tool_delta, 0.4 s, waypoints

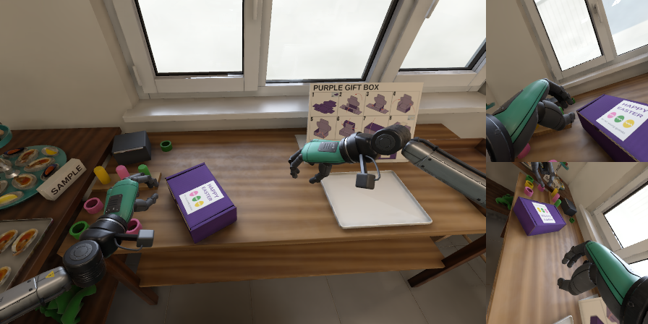R 169 424 381, -7 98 17, -88 -14 45, 31, tips 15 24 125, 24 70 125, 6 69 125, -10 40 66, -22 39 59. L -236 443 344, 19 71 68, 21 64 -74, 15, tips 15 -32 124, 23 -62 125, 7 -62 125, -10 -40 66, -22 -39 59. Base. Head -3 40. Camera 589, 0 70 72, 100 0 0

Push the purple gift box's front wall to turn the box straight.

R500500500500500500501t500500500i500500500r500500500l500500500 L484539507478519478501t500499500i500500500m500500500r500500500l501500500 B500500500
